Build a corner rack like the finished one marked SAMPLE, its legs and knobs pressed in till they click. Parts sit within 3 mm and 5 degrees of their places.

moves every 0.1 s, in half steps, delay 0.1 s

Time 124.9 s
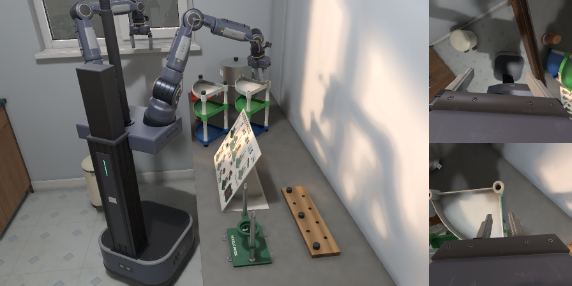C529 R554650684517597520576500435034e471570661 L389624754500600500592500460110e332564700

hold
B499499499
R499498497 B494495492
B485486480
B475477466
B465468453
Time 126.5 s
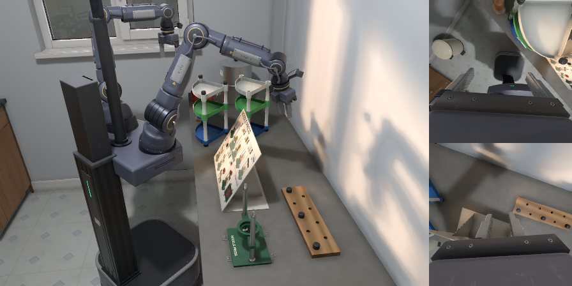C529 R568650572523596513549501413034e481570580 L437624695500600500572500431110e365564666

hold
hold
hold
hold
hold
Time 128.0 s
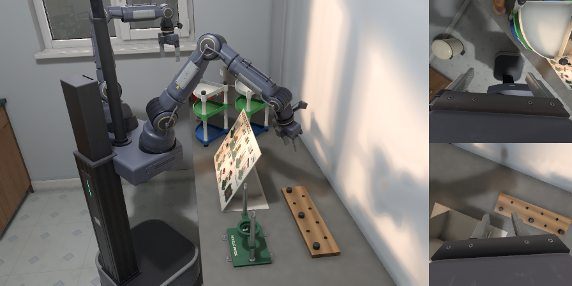C529 R571674543529594519554501416046e496579567 L437624696500600500572500431110e364564666

R506566420504494494500
R506566422504494494500
R506570424504494492500
R504574424504496492500
R504574428504496492500
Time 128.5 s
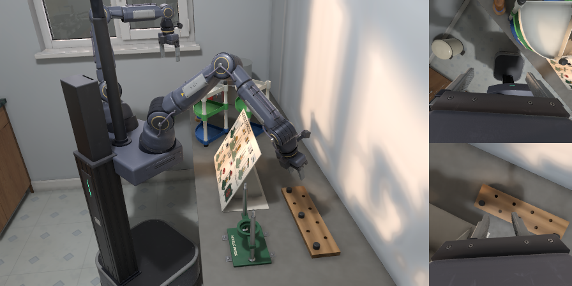C529 R573692522533591525559501419046e508594554 L437624696500600500572500431110e364564666

R506568436504496492500
R504558452504498492500
R504544466504500494500
R502520484
hold
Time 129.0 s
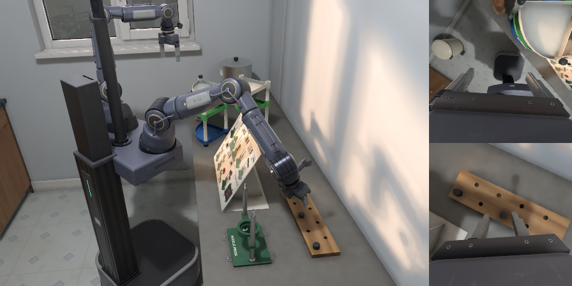C529 R575710507538588530561500421046e514611540 L437624696500600500572500431110e364564666

hold
hold
hold
R496498500
hold
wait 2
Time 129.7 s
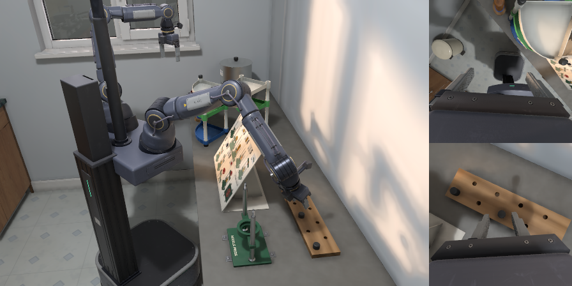C529 R575710506538588530561500421046e514612539 L437624696500600500572500431110e364564666

R502520504e510520504
R506544508
R510558510
R510554508
R506546508
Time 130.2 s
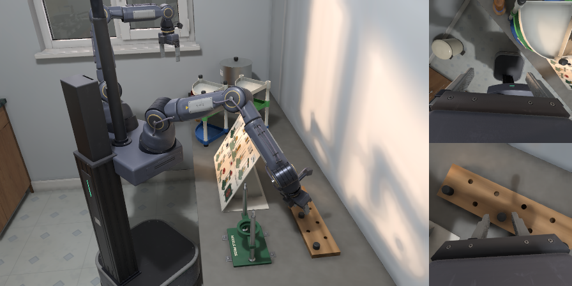C529 R577720508538588530561500421046e516618539 L437624696500600500572500431110e365564666

R504532506
R500516504
R500504502
hold
R498498500500500498460
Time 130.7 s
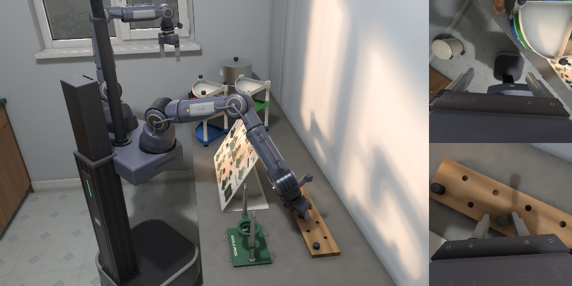C529 R578726509538588530561500421046e518624538 L437624696500600500572500431110e364564666

R496498500500500498460
R498496500500500500460
R498496500500500500464
hold
hold
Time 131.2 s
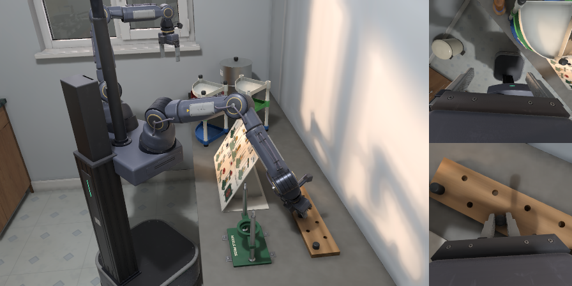C529 R578726509539587529561500421022e517624538 L437624696500600500572500431110e364564666

hold
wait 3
R498474502
R498450504
R498438510
R498446516500498502500
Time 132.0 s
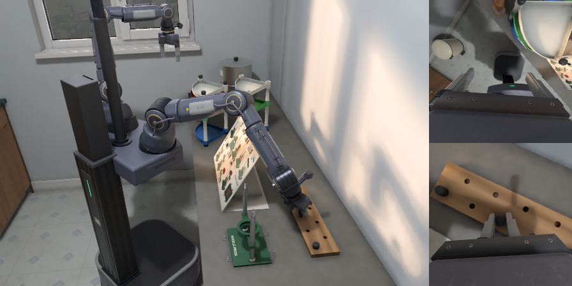C529 R578721509539587529561500421022e517620539 L437624696500600500572500431110e364564666

R498456522
R500464526500496500500e498472526
R500454540500496500500
R500438554498496502500
R498426570498494502500
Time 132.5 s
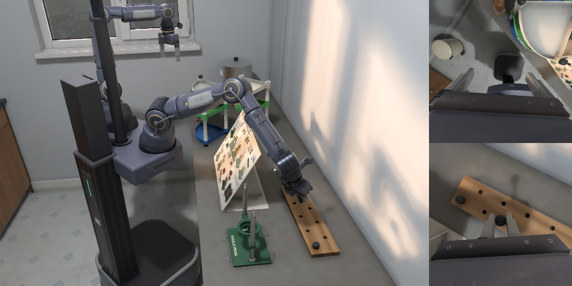C529 R578710516537588530563500422022e515610545 L437624696500600500572500431110e364563666

R496426578
R494428584500496502500
R494430586500496502500
R494434590500496502500
R492440590
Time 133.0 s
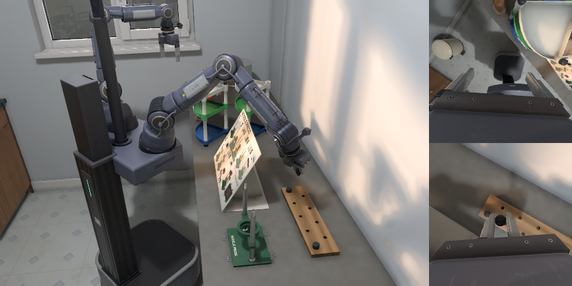C529 R578691537535589530566500424022e507592558 L437624696500600500572500431110e364563666

R492440594500498500500e458452548
R492444594498498500500
R490446600
R490448598500498502500
R490452600
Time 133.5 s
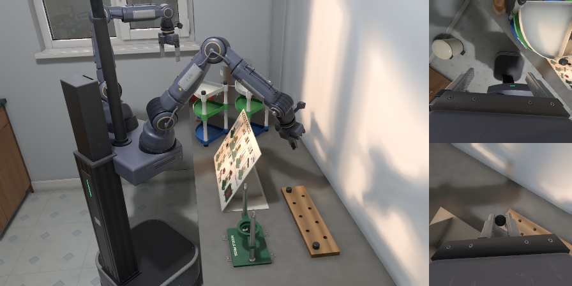C529 R576676562534589530567499426022e496579569 L437624696500600500572500431110e364564666

R490456598
R488458600
R488458602
R488462602e472488544
R488464604
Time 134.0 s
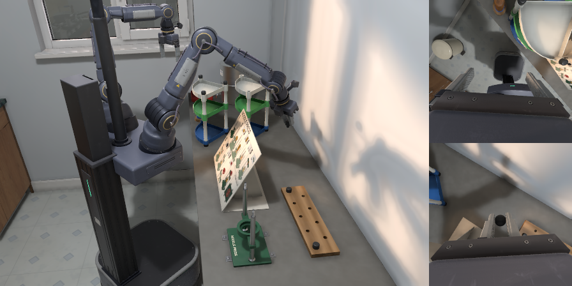C529 R574665588533589530567500426022e487573577 L437624696500600500572500431110e364564666

R488466606
R488466604
R488468606
R488472604
R488474606
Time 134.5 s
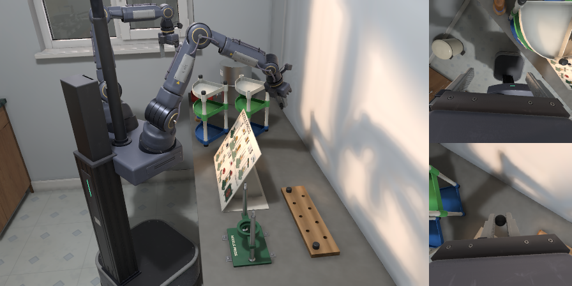C529 R571656616533589530567500426022e481572589 L437624696500600500572500431110e364564666

R488474608e484516564
R488476608
R488480608
R488482606502500498500
R488484610502498498500
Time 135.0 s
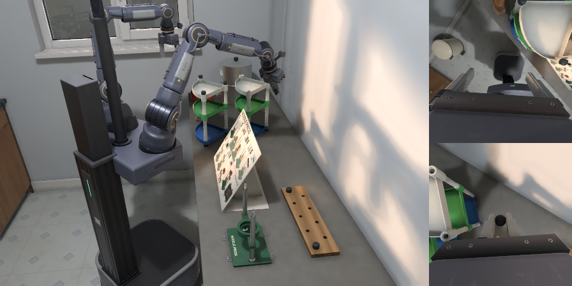C529 R569650645533589530567500426022e477576605 L437624696500600500572500431110e364564666

R490486606
R490490608502496498500
R490492610502496498500
R492496606502496498500
R494500606504494498500
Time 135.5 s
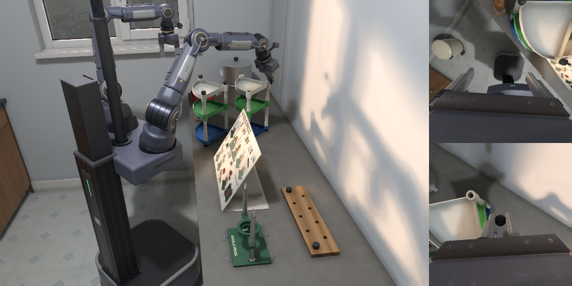C529 R567647674534589532569500427022e478586619 L437624696500600500572500431110e364564666

R498504598504492498500
R500506578502492498500
R500506556502492498500
R498502528
hold
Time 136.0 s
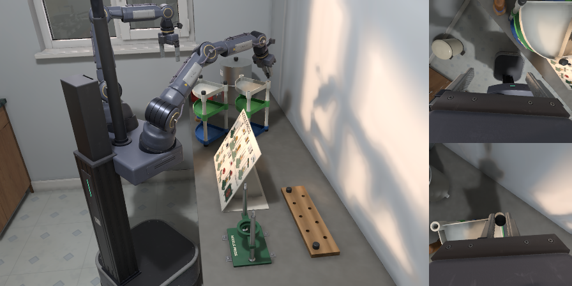C529 R566649697533588535573500432022e485602628 L437624696500600500572500431110e364564666

hold
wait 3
R500498496
hold
R500500496
hold
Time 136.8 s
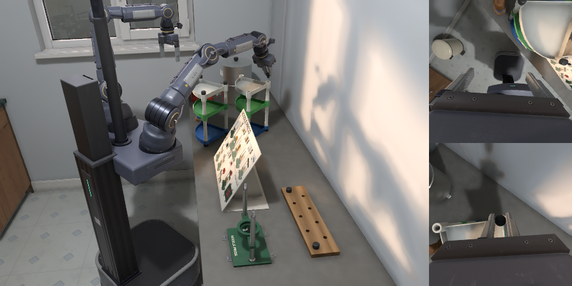C529 R566649698533588536574500432022e486603628 L437624696500600500572500431110e364564666

R498498496
hold
R498506498
R498522496
R498530496
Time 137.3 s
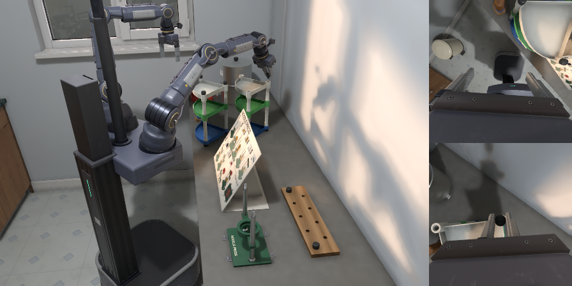C529 R566650698533588536573500432022e486602628 L437624696500600500572500431110e364564666

R498528498e492508508
R496526498e492510512
R498528498e496508508
R498524498e500508504
R498528496
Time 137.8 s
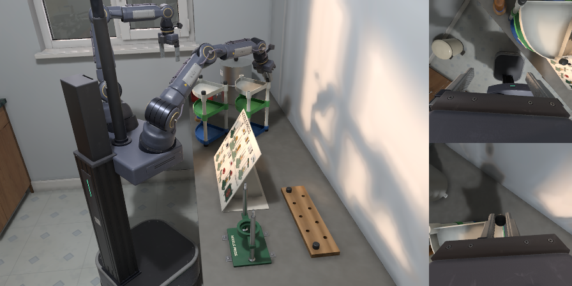C529 R566656698534587536574500432022e484603630 L437624696500600500572500431110e364563666

R498534498
R498538498
R498540496
hold
R496530498
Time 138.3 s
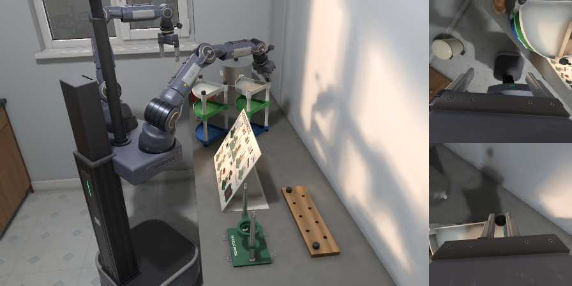C529 R566657698535586537574500432022e483603630 L436624696500600500572500431110e365564666

R496512498
R496502496
R498494498
R496492496
hold
